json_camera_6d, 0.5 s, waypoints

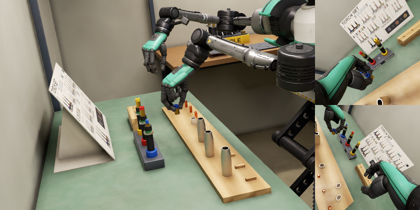R 3 -139 1449, 12 94 32, -73 30 -61, 29, tips 15 25 124, 23 69 126, 6 69 125, -10 40 66, -21 39 59. L 60 3 1183, 13 94 32, 98 -17 10, 7, tips 15 -36 124, 24 -57 125, 5 -58 125, -10 -42 57, -22 -41 52. Base. Camera 519, -12 -94 -32
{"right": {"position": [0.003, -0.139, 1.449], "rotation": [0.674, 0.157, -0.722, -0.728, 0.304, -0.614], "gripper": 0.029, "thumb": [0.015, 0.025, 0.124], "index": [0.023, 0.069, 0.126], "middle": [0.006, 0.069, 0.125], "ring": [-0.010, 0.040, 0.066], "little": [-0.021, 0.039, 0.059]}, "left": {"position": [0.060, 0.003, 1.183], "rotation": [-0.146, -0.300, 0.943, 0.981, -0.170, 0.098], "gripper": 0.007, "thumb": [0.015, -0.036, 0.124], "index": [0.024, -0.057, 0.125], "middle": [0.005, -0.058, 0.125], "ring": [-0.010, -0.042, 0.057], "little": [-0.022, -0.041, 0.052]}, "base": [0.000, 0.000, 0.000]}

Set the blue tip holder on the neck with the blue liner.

{"right": {"position": [0.003, -0.139, 1.449], "rotation": [0.674, 0.157, -0.722, -0.728, 0.304, -0.614], "gripper": 0.029, "thumb": [0.015, 0.025, 0.124], "index": [0.023, 0.069, 0.126], "middle": [0.006, 0.069, 0.125], "ring": [-0.010, 0.040, 0.066], "little": [-0.021, 0.039, 0.059]}, "left": {"position": [0.017, -0.008, 1.137], "rotation": [-0.482, -0.220, 0.848, 0.866, -0.262, 0.425], "gripper": 0.000, "thumb": [0.016, -0.046, 0.121], "index": [0.023, -0.052, 0.123], "middle": [0.005, -0.053, 0.123], "ring": [-0.011, -0.042, 0.057], "little": [-0.022, -0.042, 0.051]}, "base": [0.000, 0.000, 0.000]}
